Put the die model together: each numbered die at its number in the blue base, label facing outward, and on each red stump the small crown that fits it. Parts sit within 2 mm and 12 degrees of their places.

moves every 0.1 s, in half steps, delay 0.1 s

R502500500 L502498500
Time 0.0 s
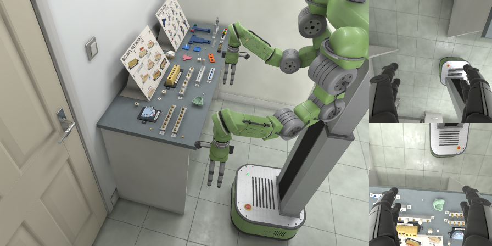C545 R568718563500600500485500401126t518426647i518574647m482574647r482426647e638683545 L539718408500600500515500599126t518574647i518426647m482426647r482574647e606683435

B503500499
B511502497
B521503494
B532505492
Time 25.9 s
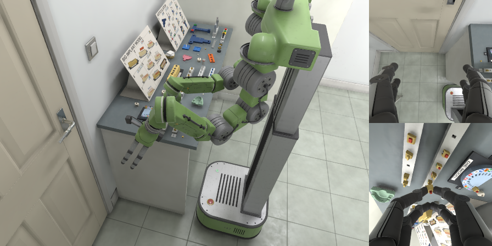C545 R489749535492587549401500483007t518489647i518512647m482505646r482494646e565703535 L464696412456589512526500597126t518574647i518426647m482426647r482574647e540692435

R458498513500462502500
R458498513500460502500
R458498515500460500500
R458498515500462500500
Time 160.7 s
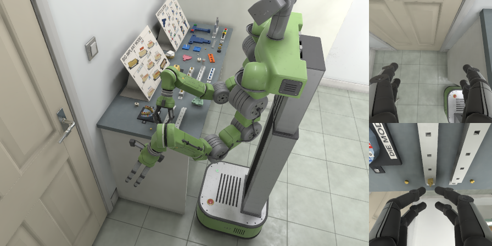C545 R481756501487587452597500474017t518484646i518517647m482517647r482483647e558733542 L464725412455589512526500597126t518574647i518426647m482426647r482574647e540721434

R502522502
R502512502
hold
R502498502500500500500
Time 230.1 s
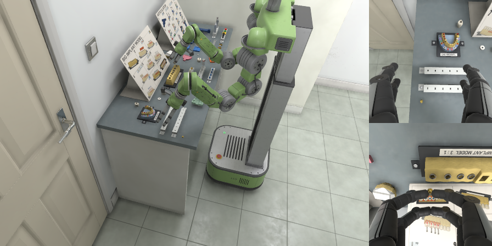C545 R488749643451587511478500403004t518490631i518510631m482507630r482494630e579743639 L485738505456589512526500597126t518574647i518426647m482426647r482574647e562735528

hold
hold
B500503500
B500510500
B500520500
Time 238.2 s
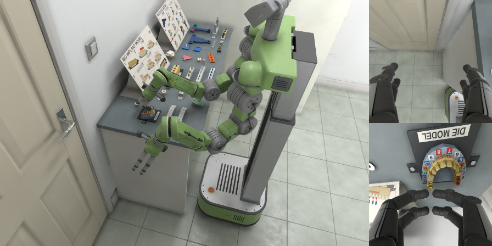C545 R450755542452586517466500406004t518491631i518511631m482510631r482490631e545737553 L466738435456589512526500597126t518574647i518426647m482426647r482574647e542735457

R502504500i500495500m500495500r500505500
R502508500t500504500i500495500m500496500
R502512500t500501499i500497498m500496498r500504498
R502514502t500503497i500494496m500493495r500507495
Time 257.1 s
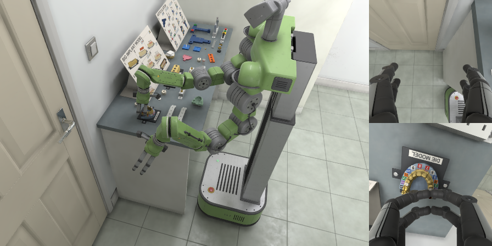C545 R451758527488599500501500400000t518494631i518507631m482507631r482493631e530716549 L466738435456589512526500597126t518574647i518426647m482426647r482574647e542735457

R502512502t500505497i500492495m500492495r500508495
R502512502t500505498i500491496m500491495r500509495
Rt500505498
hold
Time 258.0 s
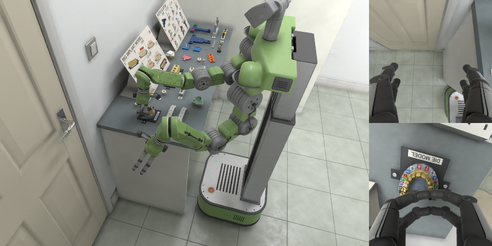C545 R451759527488599500501500400000t518494629i518506630m482506630r482495630e530716549 L466738435456589512526500597126t518574647i518426647m482426647r482574647e542735457

R502482500t500492502m500508501r500491501
R506470499500498502500i500506501
R521468490500494502500t500499500i500502500
R538472478497490503500
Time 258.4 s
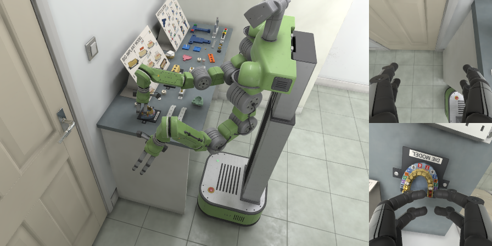C545 R451756527488599500502500400014t518485631i518515631m482515630r482485630e530715549 L466738435456589512526500597126t518574647i518426647m482426647r482574647e542735457

R555480463496484507500
R570490452498480510500
R584496443497476512500
R589496438497474512500
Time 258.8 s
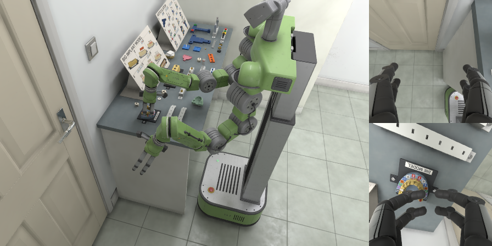C545 R461752520483598497512499401015t518484630i518516630m482516631r482484631e539720548 L466738435456589512526500597126t518574647i518426647m482426647r482574647e542735457

R594498437495474511500
R594498437495474511500e571530493
R594498437495472511500
R592498436497472512500
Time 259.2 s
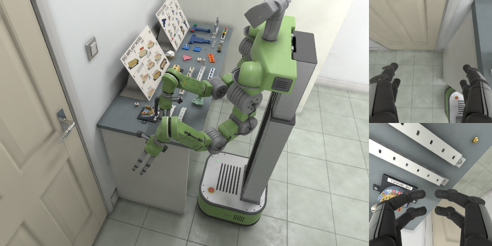C545 R479752507475596490530498405015t518484630i518516630m482516631r482484631e554729546 L466738435456589512526500597126t518574647i518426647m482426647r482574647e542735457

R589502442498476510500
R579504448496478507500
R563516456496482507500
R548532468499486506500
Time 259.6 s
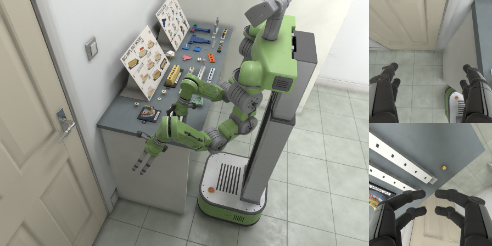C545 R497752494469594484546499411015t518484630i518516630m482516631r482484631e566734546 L466738435456589512526500597126t518574647i518426647m482426647r482574647e542735457

R529540482500492502500
R514540493
R504532499498498500500
R503522503
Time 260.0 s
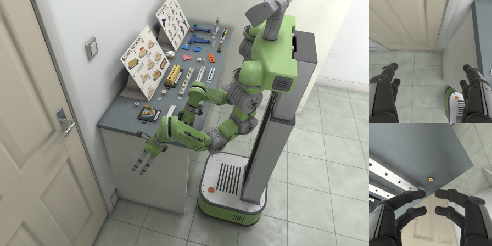C545 R503759489468593481552500415015t518484630i518516630m482516631r482484631e572740547 L466738435456589512526500597126t518574647i518426647m482426647r482574647e542735457

R502510502
R502504502
hold
hold
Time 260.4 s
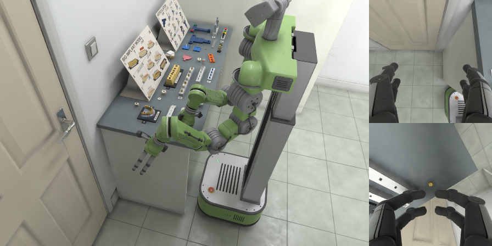C545 R503762490468593480553500415015t518484630i518516630m482516631r482484631e572742548 L466738435456589512526500597126t518574647i518426647m482426647r482574647e542735457

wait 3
R502510498
R502520498
R502524498
R504522501
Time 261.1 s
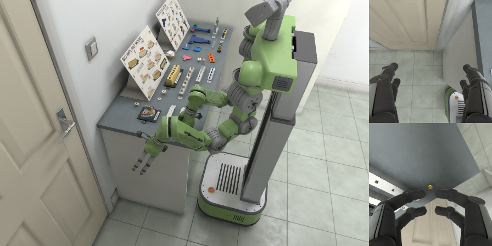C545 R503765489469593480553500415015t518484630i518516630m482516631r482484631e573743548 L466738435456589512526500597126t518574647i518426647m482426647r482574647e542735457

R502518500
R502512500
R502504500
R502502502
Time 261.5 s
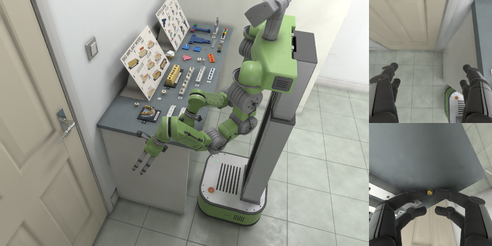C545 R503768489468593480553500415015t518484630i518516630m482516631r482484631e574745548 L466738435456589512526500597126t518574647i518426647m482426647r482574647e542735457

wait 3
Rt500505501i500496501m500495500r500505500
hold
Ri500495500m500495500r500505500
Rt500503500i500495500m500495500r500505500
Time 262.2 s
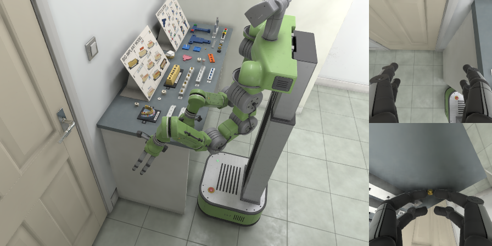C545 R503768489468593480553500415009t518488631i518513631m482513631r482487631e574745549 L466738435456589512526500597126t518574647i518426647m482426647r482574647e542735457

Rt500498500i500499500m500495500r500505500
Ri500501500m500495500r500505500
Rt500499500i500499500m500499500r500501500
Rt500503499i500496499m500498498r500502498
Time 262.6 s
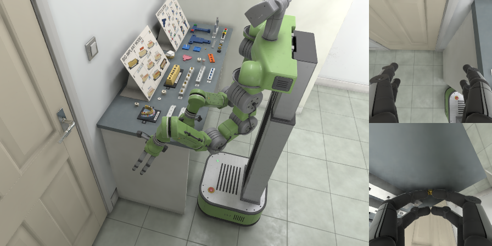C545 R503768489469593480553500415007t518488630i518511630m482507631r482493631e574745549 L466738435456589512526500597126t518574647i518426647m482426647r482574647e542735457

Rt500505498i500493497m500495496r500505496
Rt500506497i500492496m500493495r500507495
hold
Ri500492496m500493497
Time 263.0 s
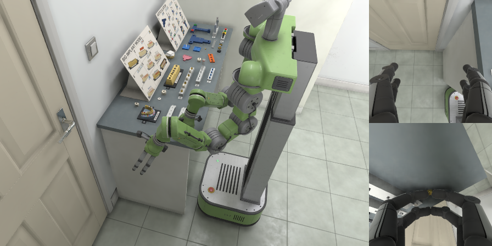C545 R503769489469593480553500415004t518490630i518510630m482506629r482494629e574745549 L466738435456589512526500597126t518574647i518426647m482426647r482574647e542735457

R502496500r500506497
R502488500
R502476500t500504498i500493496m500495497r500505497
R502466500t500503499i500496498m500498498r500503498
R502456500t500502499m500498499r500502499
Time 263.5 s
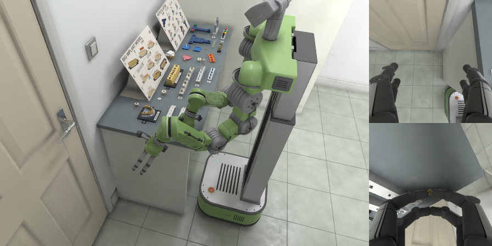C545 R503767489468593480553500415004t518490630i518510630m482506630r482494629e573744548 L466738435456589512526500597126t518574647i518426647m482426647r482574647e542735457

R502448502
R497440505500502500500m500498499
R487438513500506500500
R465450529500514500500
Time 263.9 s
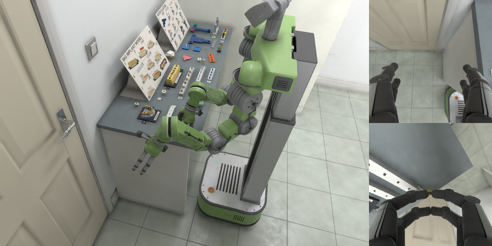C545 R503757489468593480552500415004t518490630i518510630m482506630r482493630e571739546 L466738435456589512526500597126t518574647i518426647m482426647r482574647e542735457

R440472548500522500500
R423490561502526500500
R416498568502528500500
R413498569500530502500r500503499
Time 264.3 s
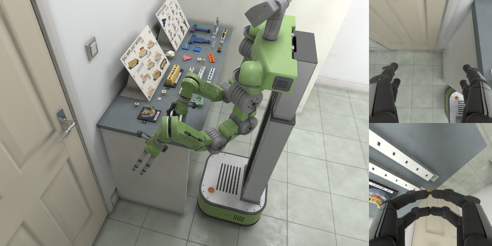C545 R492750498466593485540500409004t518490630i518510630m482506630r482493630e564735546 L466738435456589512526500597126t518574647i518426647m482426647r482574647e542735457

R413498571500530502500t500503499i500495498m500496498r500504498
R418498568500530502500t500504498i500494497e453482510
R422498565500528502500m500495497r500505497e453480510
R428498560500526502500t500505498i500493496m500494497r500506497e453482508
